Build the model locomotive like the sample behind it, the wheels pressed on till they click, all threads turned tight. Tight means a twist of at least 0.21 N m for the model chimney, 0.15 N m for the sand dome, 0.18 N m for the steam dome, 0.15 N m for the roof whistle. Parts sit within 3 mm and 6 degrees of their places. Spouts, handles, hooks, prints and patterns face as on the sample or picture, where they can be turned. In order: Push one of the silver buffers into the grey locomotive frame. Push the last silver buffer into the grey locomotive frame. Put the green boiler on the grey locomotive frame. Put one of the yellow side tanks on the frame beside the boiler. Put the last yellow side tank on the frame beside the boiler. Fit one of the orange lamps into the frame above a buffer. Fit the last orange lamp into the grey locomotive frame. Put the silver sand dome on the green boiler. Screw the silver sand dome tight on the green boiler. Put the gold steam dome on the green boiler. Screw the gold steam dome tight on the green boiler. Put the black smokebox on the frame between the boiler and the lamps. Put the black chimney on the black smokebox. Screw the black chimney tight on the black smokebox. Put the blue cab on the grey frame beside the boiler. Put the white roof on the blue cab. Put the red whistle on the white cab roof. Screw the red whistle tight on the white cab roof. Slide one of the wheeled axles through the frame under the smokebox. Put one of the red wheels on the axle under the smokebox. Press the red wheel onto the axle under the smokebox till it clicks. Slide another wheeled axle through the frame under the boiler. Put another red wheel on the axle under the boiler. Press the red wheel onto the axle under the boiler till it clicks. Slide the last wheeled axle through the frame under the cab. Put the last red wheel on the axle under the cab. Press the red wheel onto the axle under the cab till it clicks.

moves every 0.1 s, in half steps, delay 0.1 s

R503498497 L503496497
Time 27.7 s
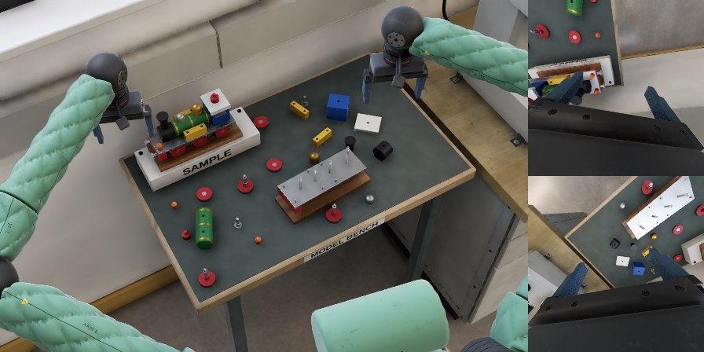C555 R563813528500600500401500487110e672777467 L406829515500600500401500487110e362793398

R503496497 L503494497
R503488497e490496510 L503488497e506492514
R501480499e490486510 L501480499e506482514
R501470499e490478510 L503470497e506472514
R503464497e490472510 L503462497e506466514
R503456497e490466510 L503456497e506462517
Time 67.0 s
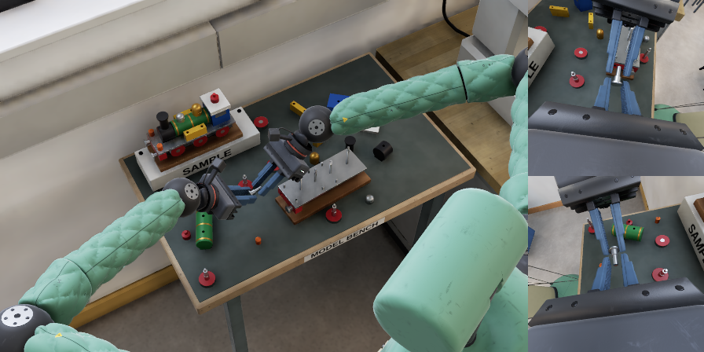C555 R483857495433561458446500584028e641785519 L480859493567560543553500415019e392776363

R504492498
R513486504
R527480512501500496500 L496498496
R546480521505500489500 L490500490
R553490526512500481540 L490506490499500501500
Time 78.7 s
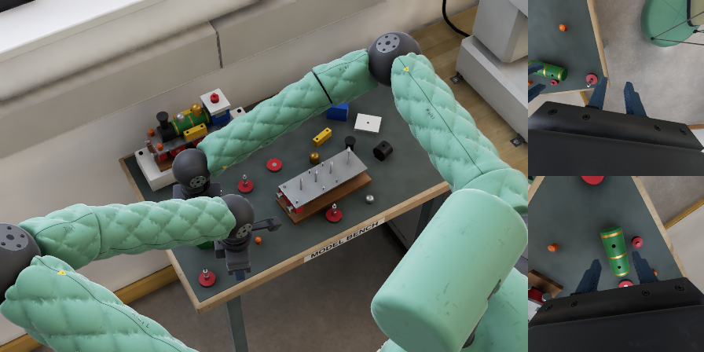C555 R449874484500600500400500494056e562773519 L475848436500600501513501401031e403717366

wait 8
R501498499
hold
hold
hold
R501506501500498500500
R501516501
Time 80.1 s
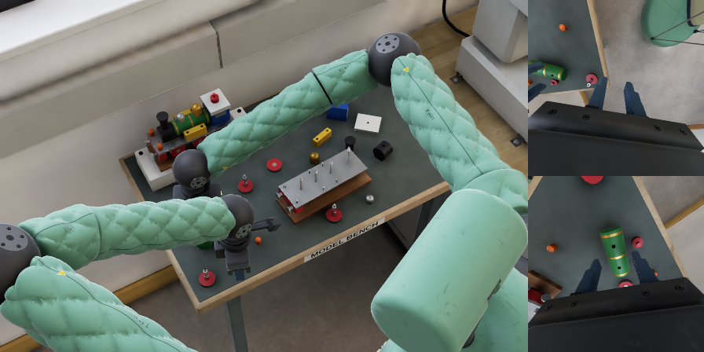C555 R449874484500600500400500494056e562774519 L475848436500600501513501401031e403717366

R501530501
R500538500
R500538500
R501526499500500500500
R501516499
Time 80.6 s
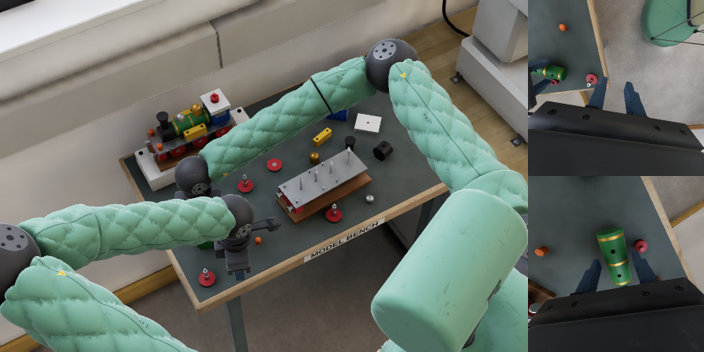C555 R449882485500600500400500494056e561778518 L475848436500600501513501401031e403717366

R503508497
hold
R501500499
R501498499500500500478
hold
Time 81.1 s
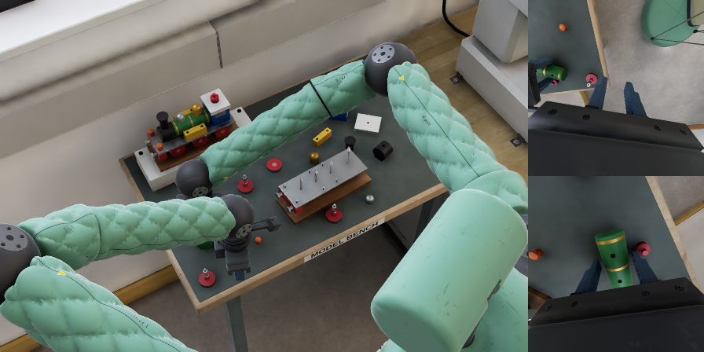C555 R449885485500600500400500493056e561780518 L475848436500600501513501401031e403717366

hold
hold
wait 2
R501486499500500500490e487500496
R503470500500502500500e493490499
R511444503500508500500e511478505
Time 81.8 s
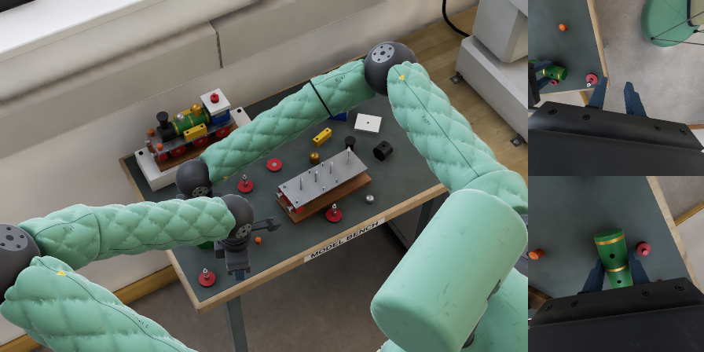C555 R449884485500600500400500494040e561780518 L474849436500600501513501401031e403717366

R526426508500514500500e526468511
R540408513500524500500
R551402516500530500500
R560400521500534500500
R566408524500536500500
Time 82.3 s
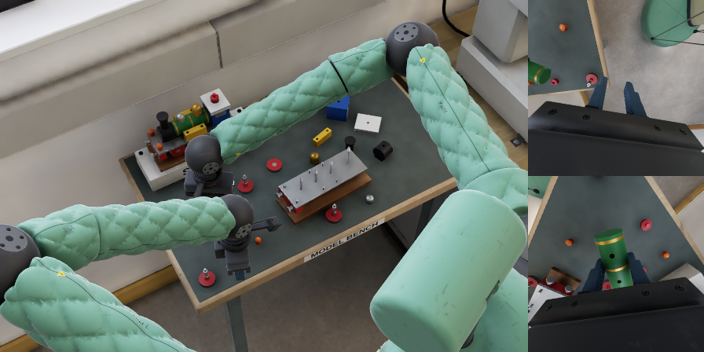C555 R458864488500600500401500513040e571769522 L475848436500600501513501401031e403717365

R574422526500538500500e572466511
R581434530500538500500e582468509
R591450534499538499500
R601464536499538499500
R604480536501536499500
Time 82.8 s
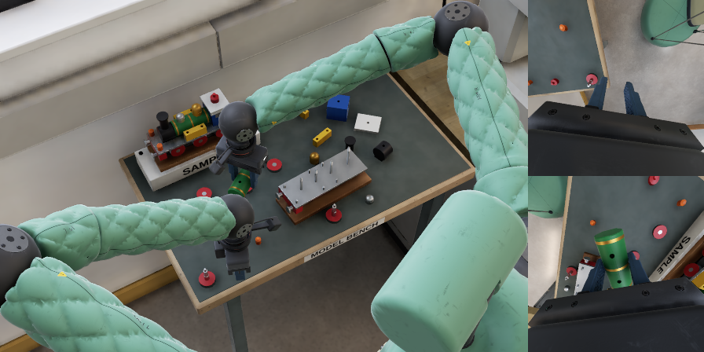C555 R479848497500600499411500545040e595759525 L475848436500600501513501401031e403717365

R603490537501536499500e595504496
R604498538500536497500e600504493
R603500537500534500500e594510488
R601502536500532500500e593510483
R601508536500534500500e593510481
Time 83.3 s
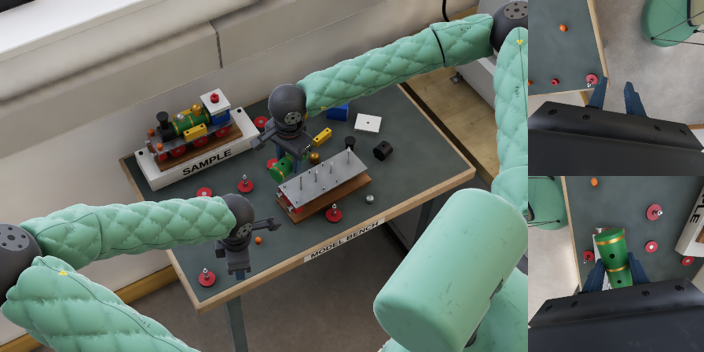C555 R506848508500600499429500570040e624759524 L475848436500600501513501401031e403717365

R588508529501530499500
R571508524501524499500
R546514513500514500500
R523510505500508500500
R508508500
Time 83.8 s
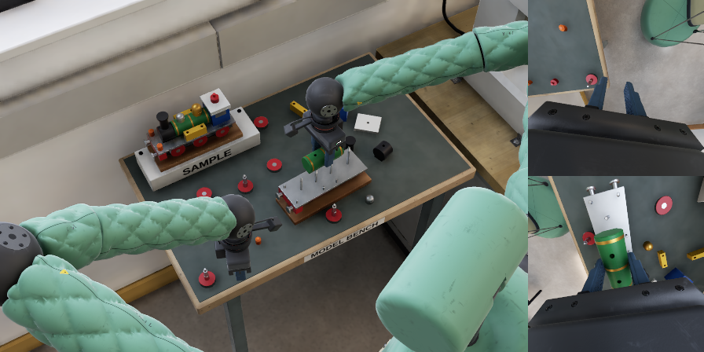C555 R524852515499600499445500584040e645762519 L475848436500600500513500401031e402717366

R501504499
hold
R500494497500500500500
hold
hold
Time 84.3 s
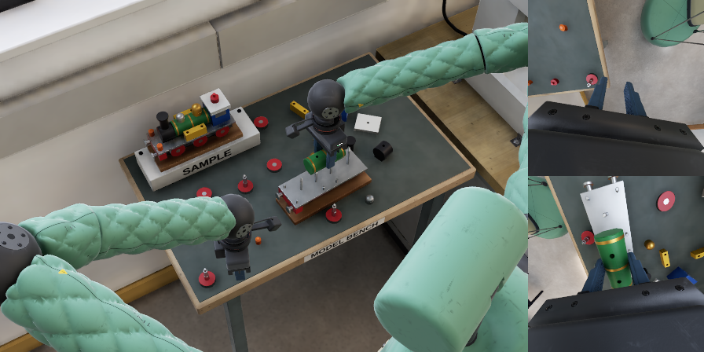C555 R525854515500600499446501584040e646763519 L475848436500600500513501401031e402717366

hold
hold
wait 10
R498492496
hold
hold
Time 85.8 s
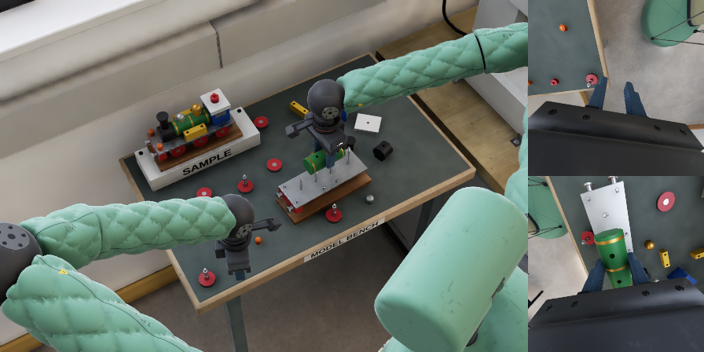C555 R524853515500600499446500584040e646763519 L475848436500600500513501401031e402717366

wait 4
R501496496
hold
R500498494
R500498494
R500500494
R500502494
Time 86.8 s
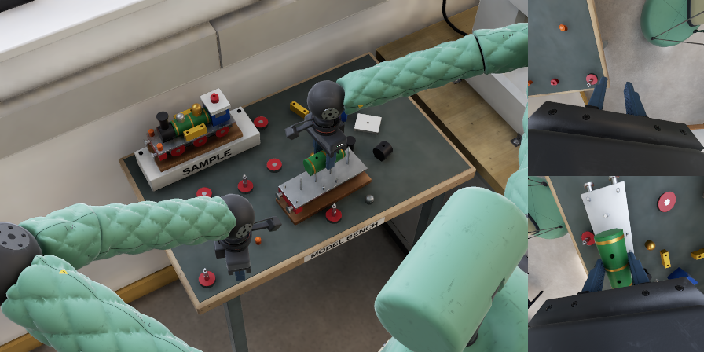C555 R524854515500600499446500584040e646763519 L475848436500600500513501401031e402717366

R498504496
R500504497
R500504497
R501504496
R500504494
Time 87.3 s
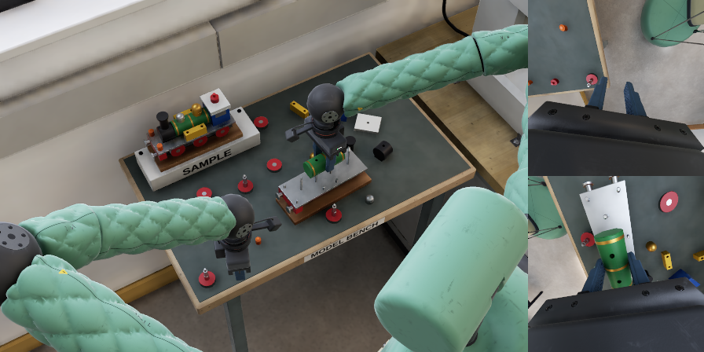C555 R524857514500600499446500584040e645764519 L475848436500600500513501401031e402717366

R498504496
R498502496
R501498496
R504498496
R504498498
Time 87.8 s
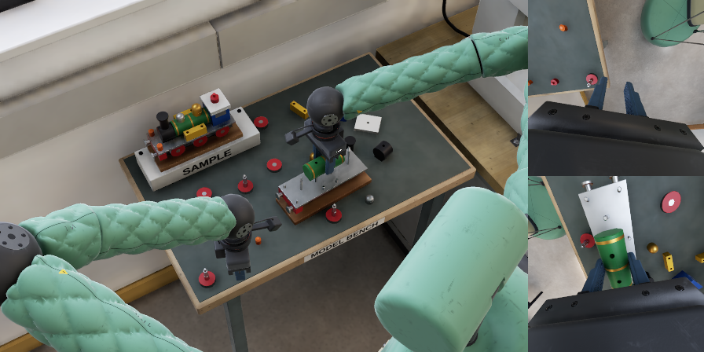C555 R524858514500600500446500584040e645765519 L475848436500600501513501401031e402717366

hold
R501498501
hold
R497500500
hold
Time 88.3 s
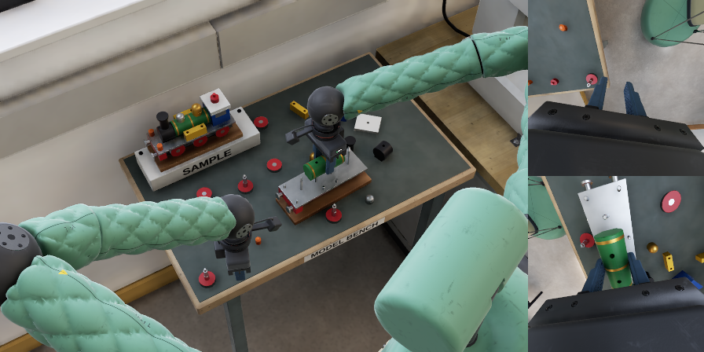C555 R524859514500600499446501584040e645765519 L475848436500600501513501401031e403717366

R497494494
R497494494501500501500
R500500494
R501504496
R500506497
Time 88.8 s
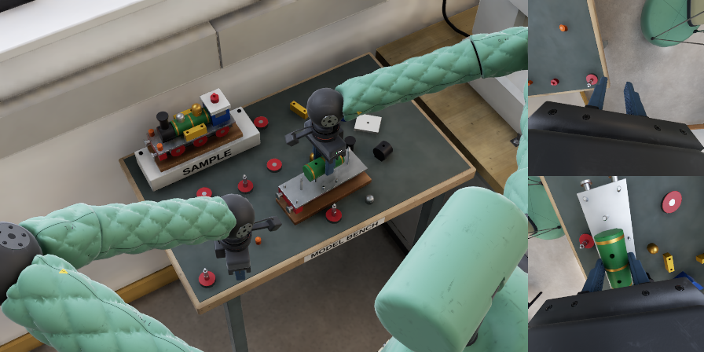C555 R524860514500600499446500584040e645765519 L475848436500600500513501401031e402717366

R500506497
R500506497
R500506497
R500504497
R501504496e483498506
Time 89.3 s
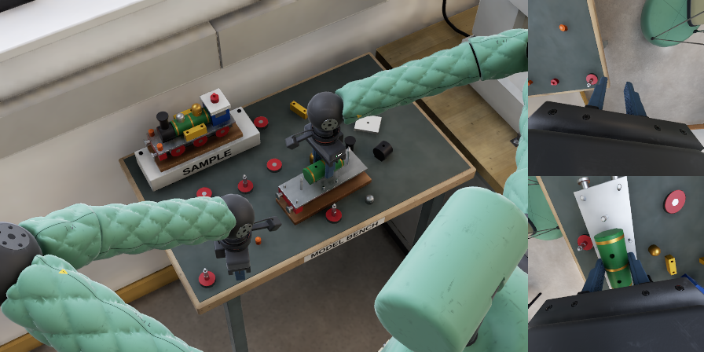C555 R524863514500600499446500584040e644767520 L475848436500600500513501401031e402717366

R501504496e482498505
R500506497e485506505
R500504497
R500506497
R500504497
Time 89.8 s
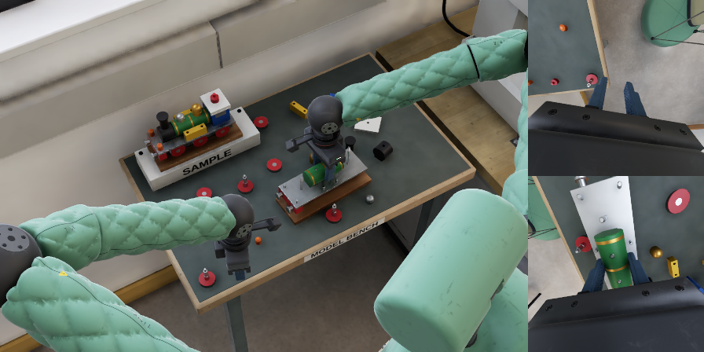C555 R524866514500600499446500584040e643767520 L475848436500600501513501401031e402717365

R501506496
R501506496
R501508496
R500512497
R500494497
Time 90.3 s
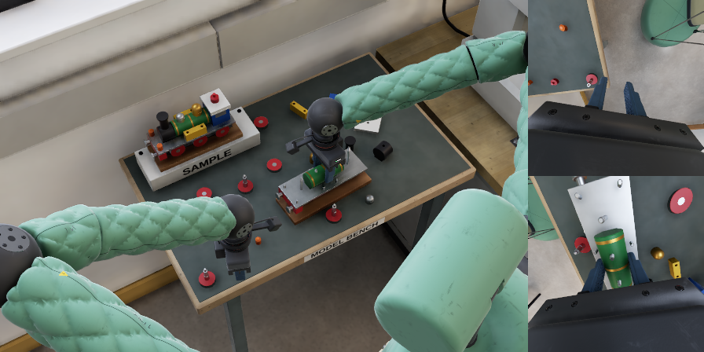C555 R524868514500600499446500584040e643768520 L475848436500600501513501401031e402717365

hold
hold
hold
hold
hold
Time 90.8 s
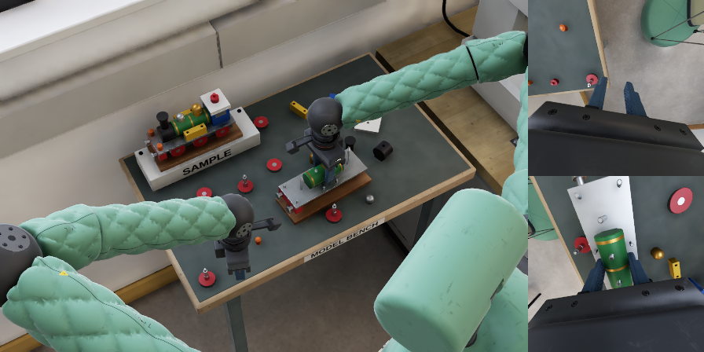C555 R524868514500600499446500584040e643768520 L475849436500600500513500401031e402717365

R501496496500500500512
hold
hold
hold
R500492497
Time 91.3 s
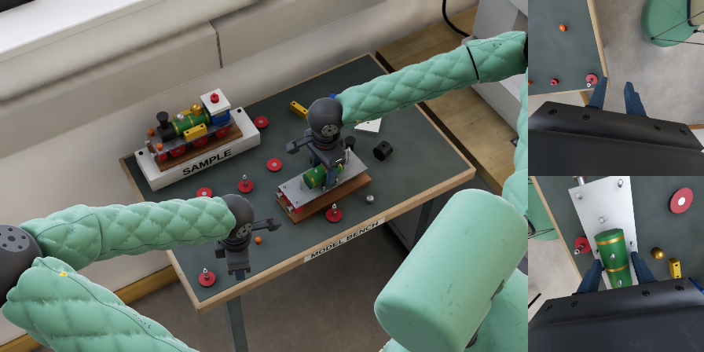C555 R524868514500600499446500584052e643768520 L475848436500600501513501401031e402717365

R500480497
R500464500
R500448503500504500500
R500446511500510500522
R502458527500522500500
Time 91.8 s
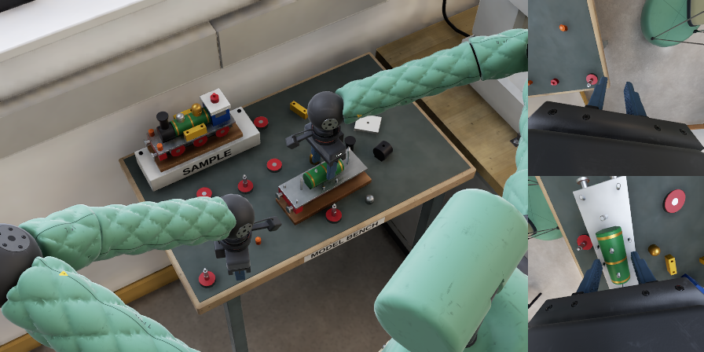C555 R524861515499600499447500585052e645766519 L475848436500600500513501401031e402717365

R504470542500532500500e490490502
R504478551501536499500
R504484554501538499500
R504490554500538500500
R504492556500540500500
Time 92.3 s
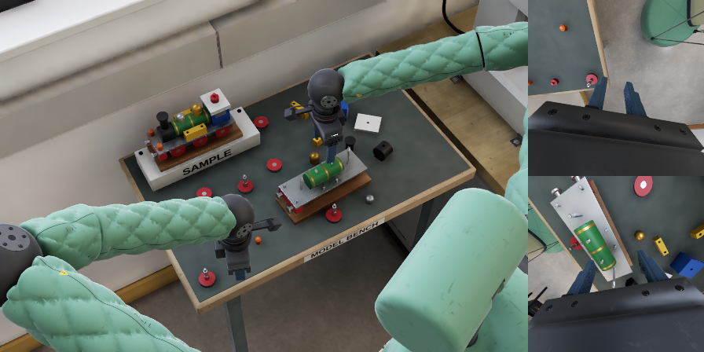C555 R525854526500600499471500596074e647763519 L475849436500600500513500401031e402717365

R506496555500540500500
R504498551501538499500
R504504548501538499500
R503512544503538500500e476506508
R502520541501538501500e476508508
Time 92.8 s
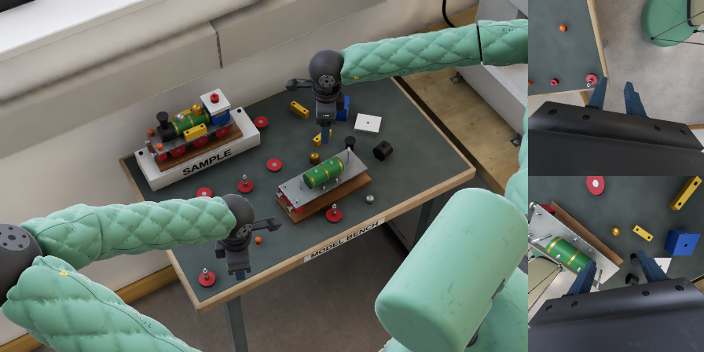C555 R526854541500600499506501600074e646764519 L475848436500600501513501401031e402717365

R502528538500538500500e472510509
R504536531500538500500
R503542525501538499500
R503546523501538499500
R502548518501538499500
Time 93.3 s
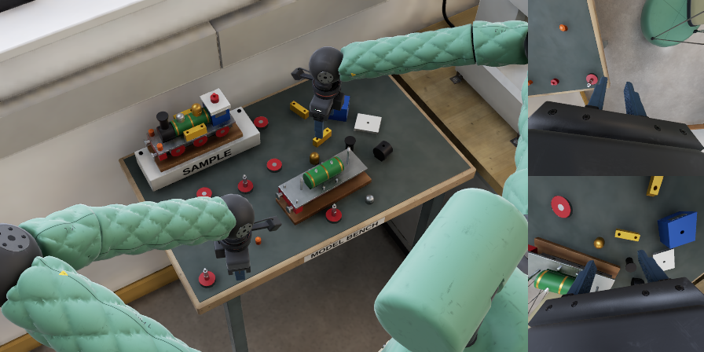C555 R526863550500600499540501592074e643767520 L475848436500600501513501401031e402717365

R501550520501538501500
R502548518501536501500
R502538516500530500500
R502526510501522499500
R502514504501514499500e475508506
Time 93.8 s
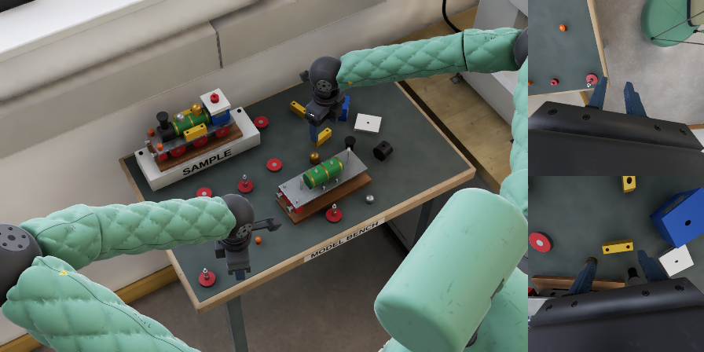C555 R527876556500600499567500574074e639772521 L475848436500600500513501401031e402717365

R500504500e482502505
R499498499501502501500e482504505
hold
hold
hold
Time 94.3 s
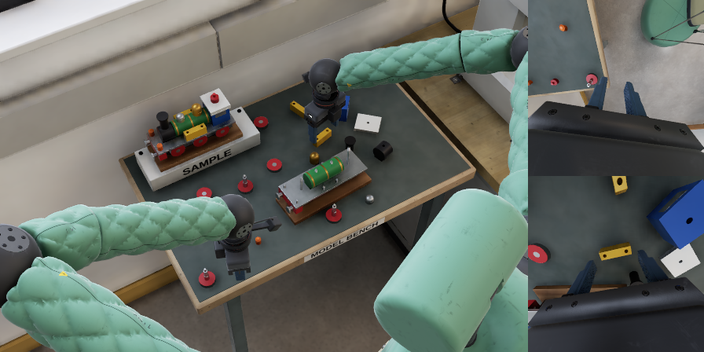C555 R527879557500600500572500570074e638772521 L475848436500600501513501401031e402717365

hold
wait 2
R499506499
R497518500500498500500
R499528499
R500528500
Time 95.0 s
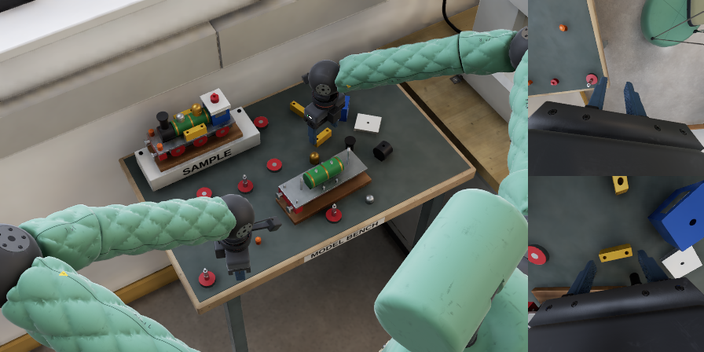C555 R527881557500600500571500570074e637773521 L475848436500600501513501401031e402717365

R501522499
R500514497
hold
hold
R501494499500500500474
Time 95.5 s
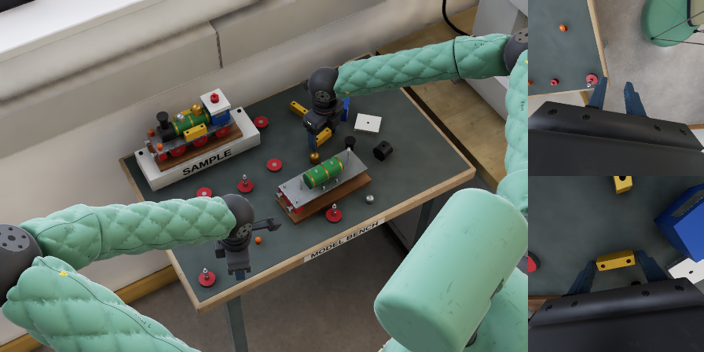C555 R526887558500600500571500570074e635775522 L475848436500600500513501401031e402717365

hold
R500496497
hold
hold
hold
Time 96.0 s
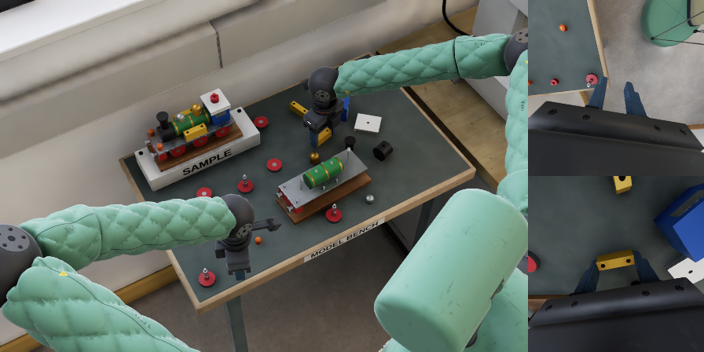C555 R526887558500600500571500570058e635775522 L475848436500600500513501401031e402717365

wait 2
R500484497
R500468497
R500440497
R501416496500502500500e506474500
R501398496e506466500
R500392492500504500500e506464500
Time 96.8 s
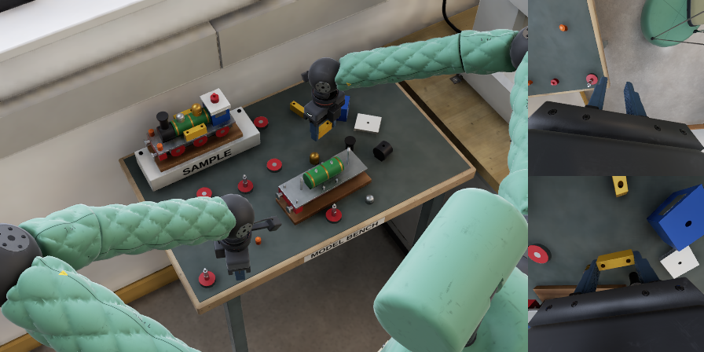C555 R527876558500600500571500570058e639771521 L475848436500600500513501401031e402717365

R499400480500504500500
R501418465500506500500
R501442443499508499500
R505462425499508499500
R506478404500508500500
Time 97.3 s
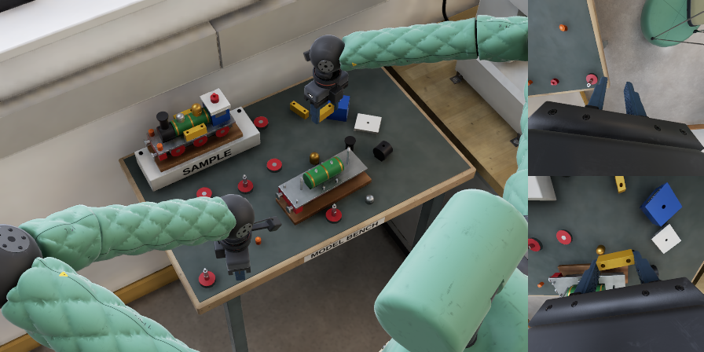C555 R527854551500600500575500567058e645764519 L475848436500600501513501401031e402717365

R504488391500510500500
R506496384500510500500e501500499
R504496385499510499500
R504496391499510499500
R506500395499510499500
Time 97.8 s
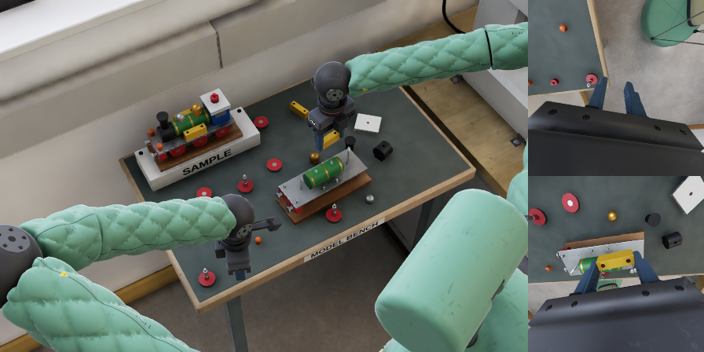C555 R529852525500600500580500560058e651763517 L475848436500600501513501401031e402717365

R505506419500508500500
R504516440500506500500
R501532467499504501500
R500546483e478512509
R501546493500502500500
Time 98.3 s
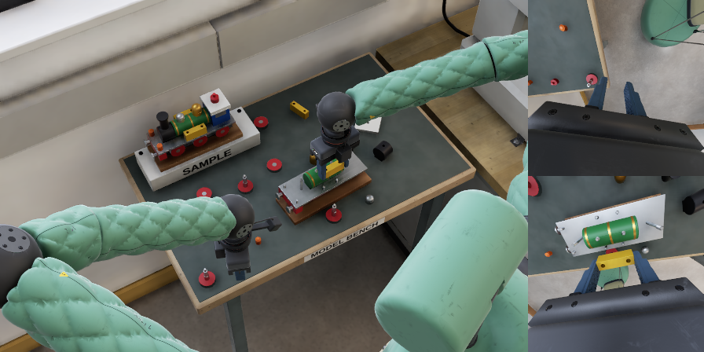C555 R530856506500600500584500555058e651766517 L475848436500600501513501401031e402717365

R500532497
R500520497
R498510496
hold
hold
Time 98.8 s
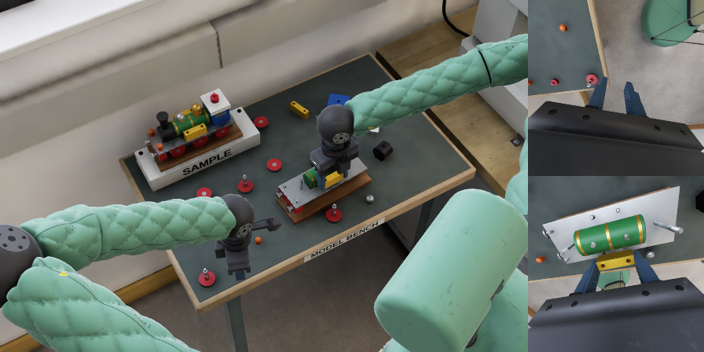C555 R530864506500600500584500554058e649768518 L475848436500600500513501401031e402717365

hold
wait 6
R501498499
R500500500
R499502501
R496502502
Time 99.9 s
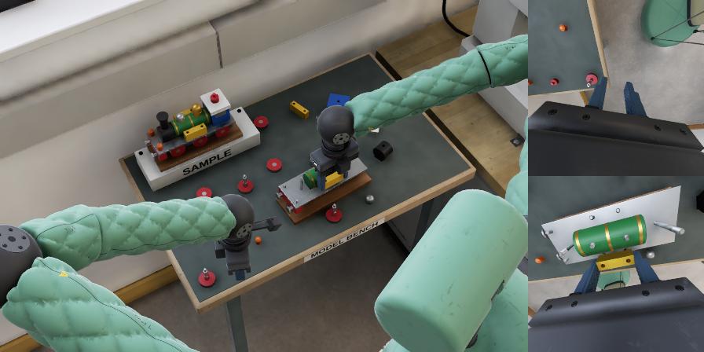C555 R530865506500600500584500554058e649768518 L475848436500600501513501401031e402717365

R496502502
R497504500
R500506497
R500508497
R500508497
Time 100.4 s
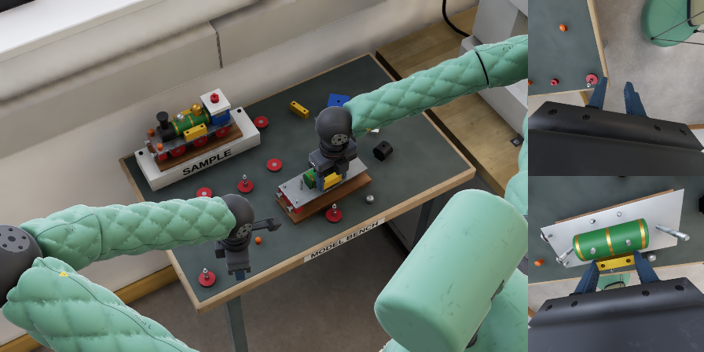C555 R529867507500600500584500554058e648769518 L475848436500600500513501401031e402717365

R500508497
R500510497
R500510497
R500508497
R501514496
